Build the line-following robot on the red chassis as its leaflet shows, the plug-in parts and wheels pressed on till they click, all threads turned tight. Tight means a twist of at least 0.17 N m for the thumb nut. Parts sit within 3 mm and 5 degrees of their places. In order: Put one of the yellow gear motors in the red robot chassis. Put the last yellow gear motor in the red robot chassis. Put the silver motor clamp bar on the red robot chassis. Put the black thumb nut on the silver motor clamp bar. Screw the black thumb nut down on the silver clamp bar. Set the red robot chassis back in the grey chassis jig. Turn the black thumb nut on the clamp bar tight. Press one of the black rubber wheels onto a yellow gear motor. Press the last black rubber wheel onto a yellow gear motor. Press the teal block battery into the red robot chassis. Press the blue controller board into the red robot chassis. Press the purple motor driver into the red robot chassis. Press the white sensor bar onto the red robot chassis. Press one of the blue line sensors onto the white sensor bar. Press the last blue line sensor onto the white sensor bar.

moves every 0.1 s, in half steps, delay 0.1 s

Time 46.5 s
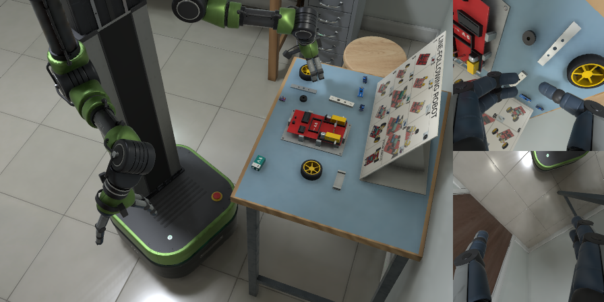C553 R425771396500600500582500558126t500425646i512574647m488574647e392723478 L562796545525593473497528596028t500523629i512478631m488478631e464723555

L494522515544564523500
L495522513541554521500
L496524507536544518500
L497528505525530513500
L497530501514518507500
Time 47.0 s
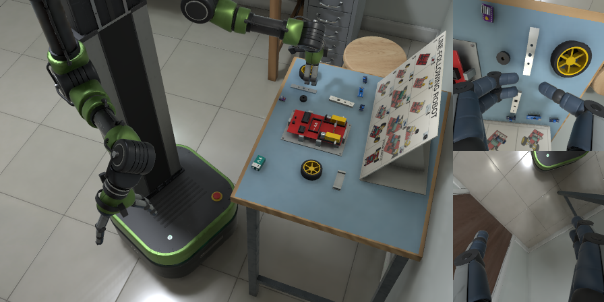C553 R425771396500600500582500558126t500425646i512574647m488574647e392723478 L560802548503600496534503594028t500523629i512478631m488478631e471723554

L497524501
hold
hold
hold
hold
L500506500
